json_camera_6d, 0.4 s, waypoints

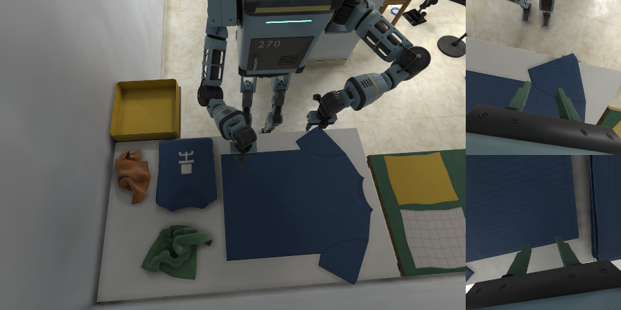R 43 7 1056, -1 36 93, -100 5 -3, 50. L 382 -127 1073, -1 35 94, 100 -5 3, 50. Base. Camera 1114, 1 -35 -94
{"right": {"position": [0.043, 0.007, 1.056], "rotation": [0.055, 0.932, -0.359, -0.998, 0.048, -0.027], "gripper": 0.050}, "left": {"position": [0.382, -0.127, 1.073], "rotation": [-0.055, -0.935, 0.351, 0.998, -0.048, 0.026], "gripper": 0.050}, "base": [0.000, 0.000, 0.000]}

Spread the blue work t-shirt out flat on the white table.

{"right": {"position": [-0.026, -0.015, 1.115], "rotation": [0.046, 0.935, -0.351, -0.999, 0.042, -0.018], "gripper": 0.050}, "left": {"position": [0.427, -0.121, 1.160], "rotation": [-0.046, -0.938, 0.343, 0.999, -0.040, 0.025], "gripper": 0.050}, "base": [0.000, 0.000, 0.000]}
